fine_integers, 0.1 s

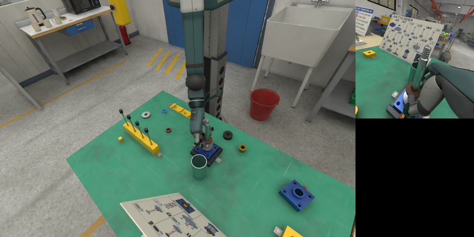R 526 457 92, -8 47 -88, 99 16 0, 23, tips 17 21 107, 17 73 108, 6 44 68. Base. Camera 854 680 645, -45 -52 -72, -67 73 -11
52554,45663,9246,-17705,-20742,-4489,2274,1655,2055,10663,1650,7260,10785,612,4397,6756,0,0,0

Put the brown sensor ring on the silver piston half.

52561,45687,6629,-17691,-20738,-4536,774,1755,2455,10563,1650,6864,10686,612,4398,6556,0,0,-1
